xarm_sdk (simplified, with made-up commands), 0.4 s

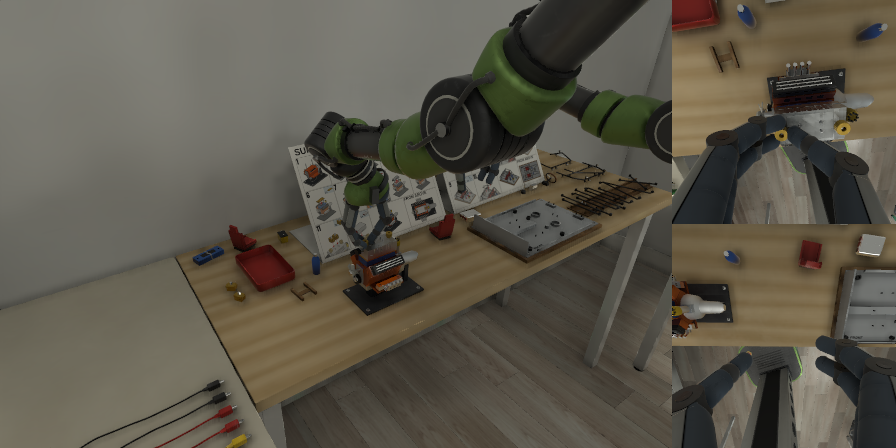R 445 -267 1011, 0 0 -100, -24 -97 0, 65, tips 0 -42 145, 12 40 146, -12 40 146. L 565 -24 939, 1 0 -100, -53 -85 -1, 3, tips 0 11 145, 12 -7 146, -12 -11 146. Base. Camera 114 616 1421, 55 -67 -50, -78 -63 -3
right.set_servo_cartesian([444.6, -267.4, 1010.8, 179.8, 0.0, -13.9])
right.set_gripper_position(437)
right.move_thumb(0.0, -41.8, 145.1)
right.move_index(11.5, 40.3, 146.4)
right.move_middle(-11.5, 40.0, 146.3)
left.set_servo_cartesian([564.8, -23.8, 938.5, -179.4, -0.5, -31.8])
left.set_gripper_position(22)
left.move_thumb(0.0, 11.3, 145.1)
left.move_index(11.5, -7.1, 145.6)
left.move_middle(-11.5, -10.8, 146.4)
base.move(0.0, 0.0, 0.0)

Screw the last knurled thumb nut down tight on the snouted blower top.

right.set_servo_cartesian([444.2, -267.6, 1010.9, 179.8, 0.0, -13.9])
right.set_gripper_position(441)
right.move_thumb(0.0, -42.0, 145.1)
right.move_index(11.5, 40.7, 146.4)
right.move_middle(-11.5, 40.3, 146.3)
left.set_servo_cartesian([560.9, -20.8, 938.6, -175.7, -2.0, -91.5])
left.set_gripper_position(0)
left.move_thumb(0.0, 2.1, 141.5)
left.move_index(11.5, -4.4, 145.0)
left.move_middle(-11.5, -2.5, 143.2)
